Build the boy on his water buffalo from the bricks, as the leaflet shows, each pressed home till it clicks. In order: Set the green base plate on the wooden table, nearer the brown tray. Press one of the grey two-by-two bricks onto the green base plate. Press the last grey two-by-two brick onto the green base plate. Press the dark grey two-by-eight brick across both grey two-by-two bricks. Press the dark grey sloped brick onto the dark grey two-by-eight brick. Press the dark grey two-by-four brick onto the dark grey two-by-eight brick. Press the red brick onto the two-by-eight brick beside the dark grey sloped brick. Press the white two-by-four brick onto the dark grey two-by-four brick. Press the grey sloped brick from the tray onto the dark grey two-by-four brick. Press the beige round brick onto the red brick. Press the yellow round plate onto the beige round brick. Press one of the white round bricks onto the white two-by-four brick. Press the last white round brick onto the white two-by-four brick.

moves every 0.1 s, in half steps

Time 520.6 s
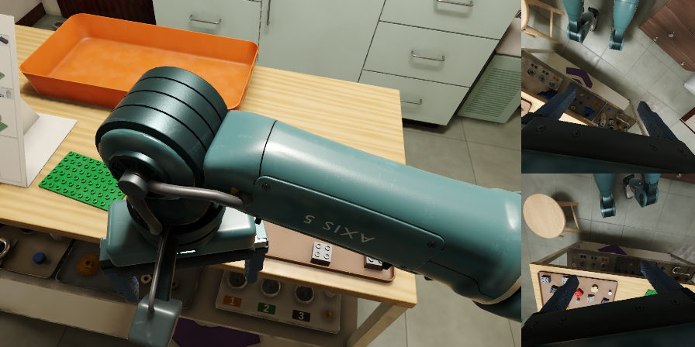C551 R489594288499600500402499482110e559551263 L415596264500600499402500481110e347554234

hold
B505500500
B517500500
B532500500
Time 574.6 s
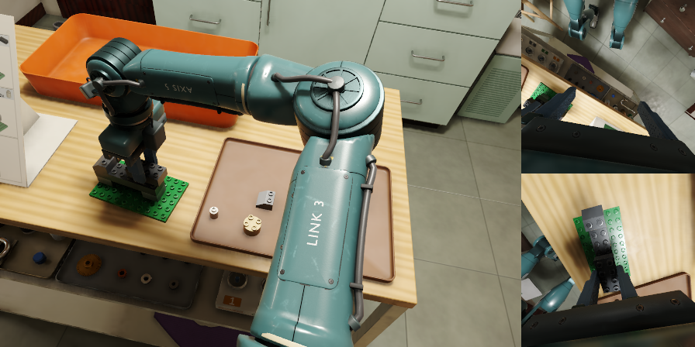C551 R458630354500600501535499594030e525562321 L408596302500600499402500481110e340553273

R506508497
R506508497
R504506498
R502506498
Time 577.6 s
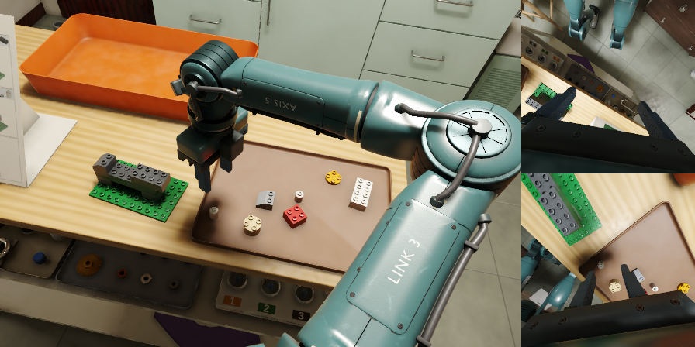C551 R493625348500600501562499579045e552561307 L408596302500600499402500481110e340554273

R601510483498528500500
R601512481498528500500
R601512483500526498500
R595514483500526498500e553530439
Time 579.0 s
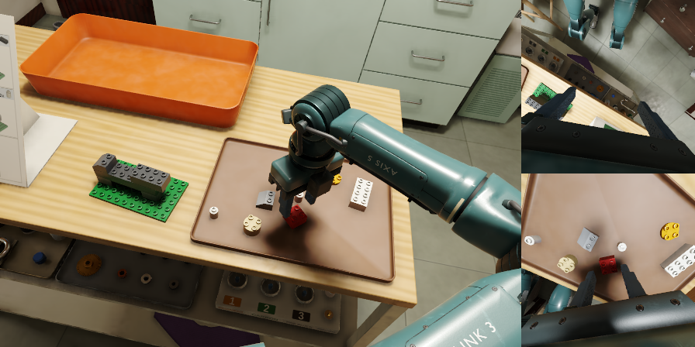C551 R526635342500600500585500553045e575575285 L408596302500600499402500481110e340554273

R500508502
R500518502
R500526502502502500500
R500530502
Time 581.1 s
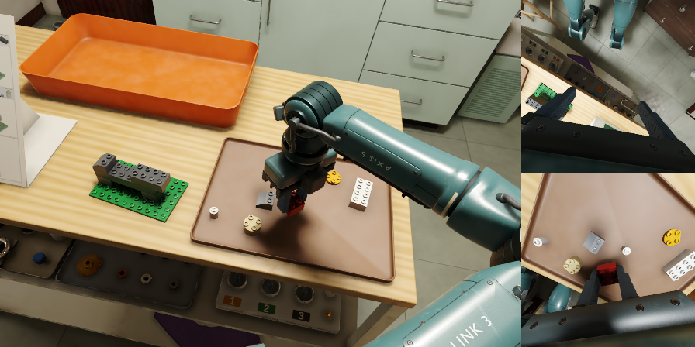C551 R522633343500600501582499557030e573574288 L408596302500600499402500481110e340554273

R413464518500478500500
R405480519500478500500
R404488521500478500500
R404490521500478500500
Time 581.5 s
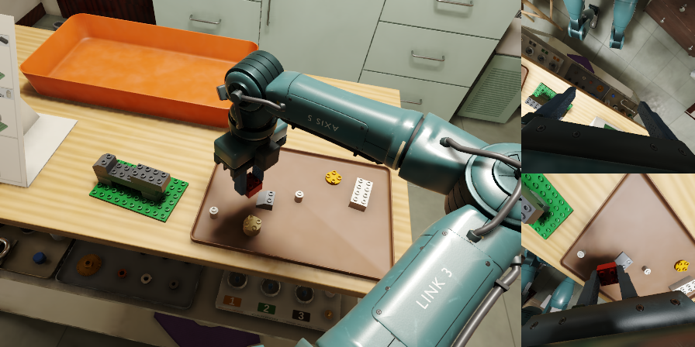C551 R502627347501600501571499570030e561567301 L408596302500600499402500481110e340554273

R402488521500478502500
R402488521500478502500
R404488521500478500500
R404488521500478500500e415484542
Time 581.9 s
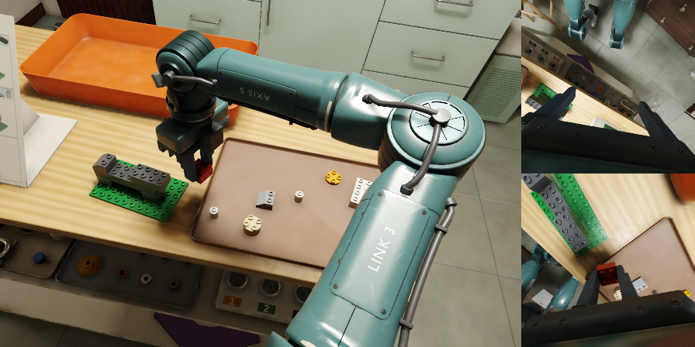C551 R482625351500600500560500580030e544563313 L408596302500600499402500481110e340554273

R404488521502478502500e415486536
R404488521502478502500e414492530
R404490521500478502500
R407494521500478500500
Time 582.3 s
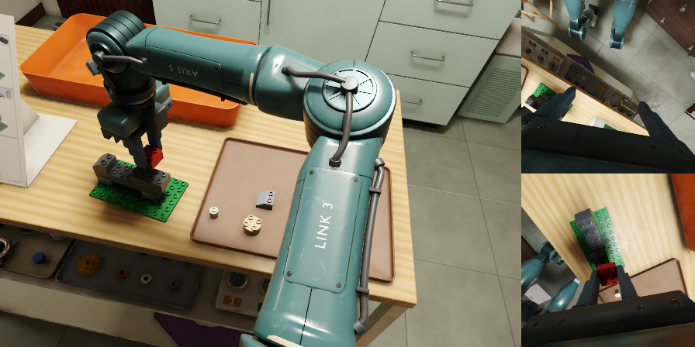C551 R458622357500600500543500590030e524562320 L407596302500600499402500481110e340554273

R423508515502482500500
R445522511502490502500
R468526507500496502500
R488520505500498500500
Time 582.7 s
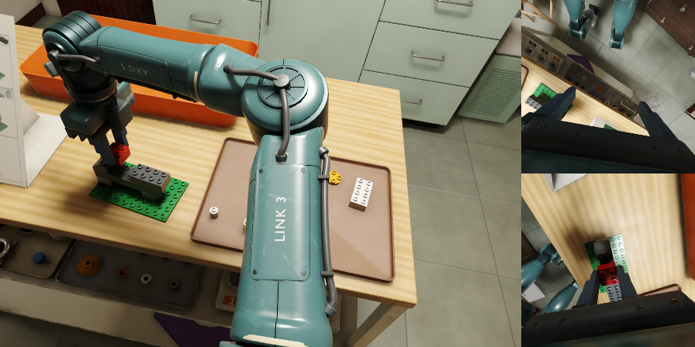C551 R445625359499600501535500594030e511565323 L408596302500600499402500481110e340554273

R498512502
hold
hold
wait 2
R502504500
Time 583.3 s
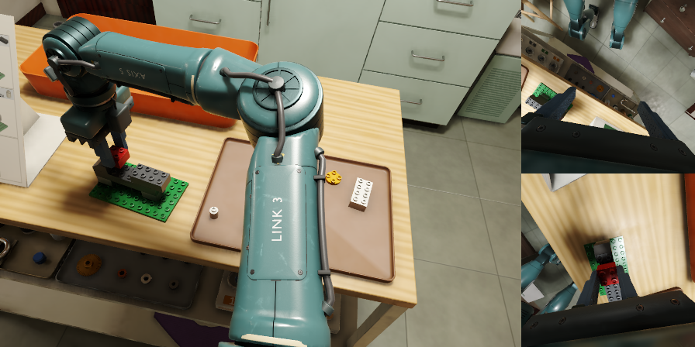C551 R444627359500600501534499594030e511565324 L408596302500600499402500481110e340554273

R502508498
R504514498
R504518498
R500516498
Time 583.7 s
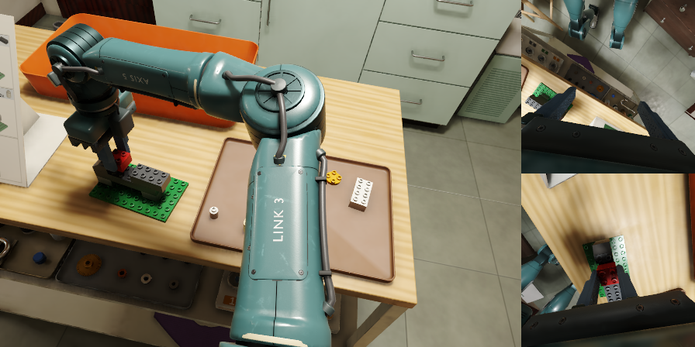C551 R445629359500600501534499594030e511566324 L408596302500600499402500481110e340554273

R496512500
R496510500
R496508500
R496506500
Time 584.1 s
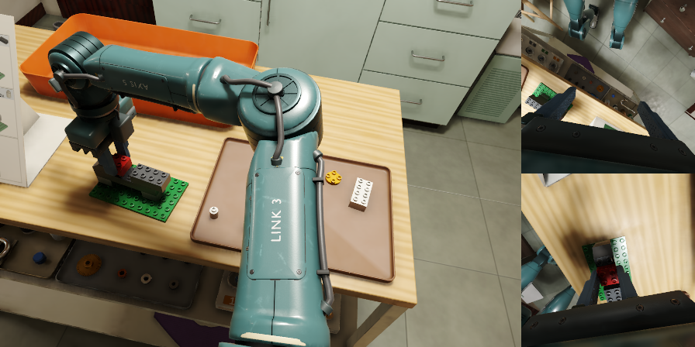C551 R444632359500600501535499594030e511568324 L408596302500600499402500481110e340554273

R498506500
R500506500
R500506498
R500508500
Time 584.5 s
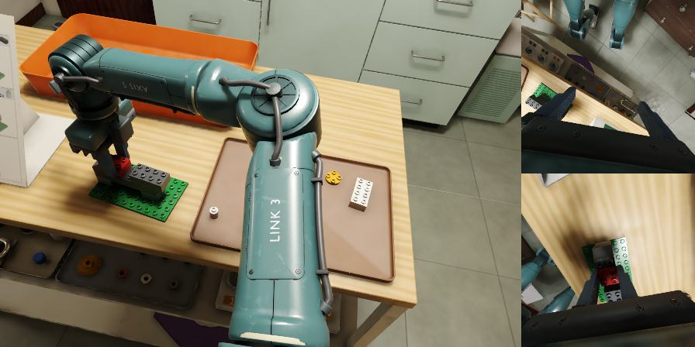C551 R444633359500600501535499594030e510568324 L408596302500600499402500481110e340554273

R500514500
R500520500
R500524500
R500522500
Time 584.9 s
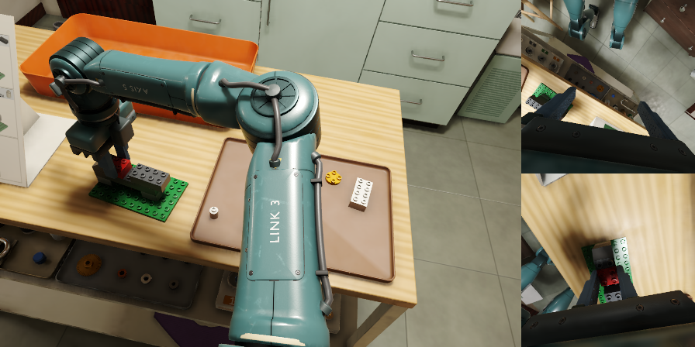C551 R444634359500600501535499594030e510569324 L408596302500600500402500481110e340554273

hold
hold
R500510500
R500502500500500500512
R500500500
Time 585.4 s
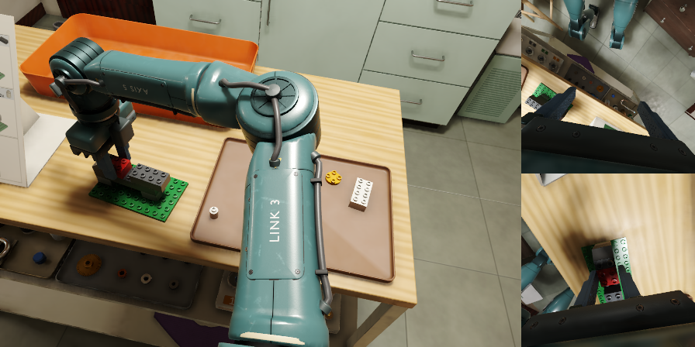C551 R444634359500600501535499594035e510569324 L407596302500600499402500481110e340554273

hold
hold
hold
hold
R502488500
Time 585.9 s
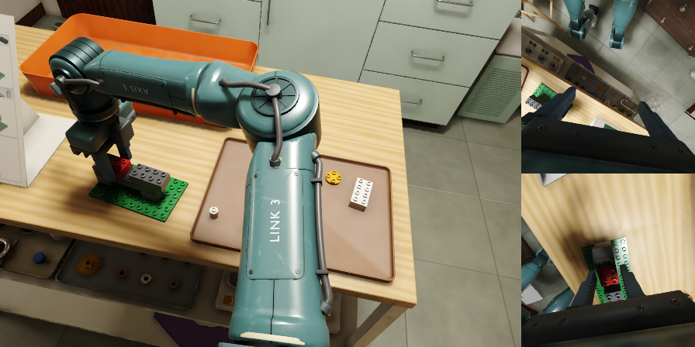C551 R444634359500600501535499594042e510569324 L407596302500600499402500481110e340554273

R504476500
R516460501
R532450501
R562462498
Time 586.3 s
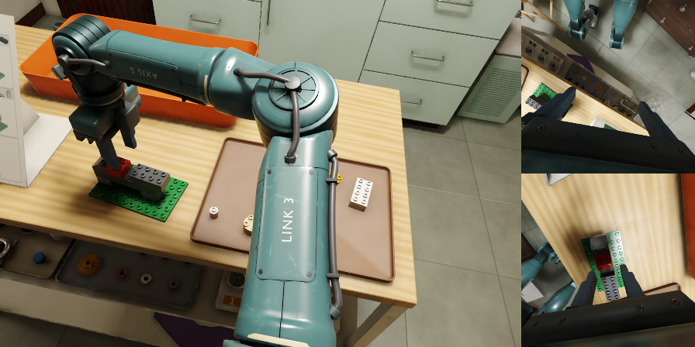C551 R448626359500600501535499594042e514565323 L407596302500600499402500481110e340554273

R590482498500502500534e581486483
R604498496e592492475
R604502496e590500472
R604506496e582506470
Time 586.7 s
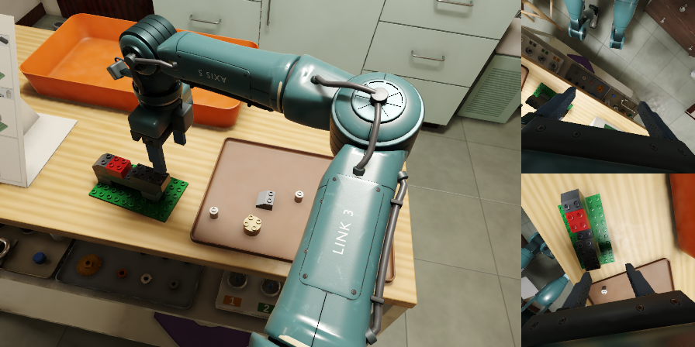C551 R472624358499600502535499594065e533563318 L408596302500600499402500481110e340554273

R606506498
R606506498
R604506496498502500500
R604506496
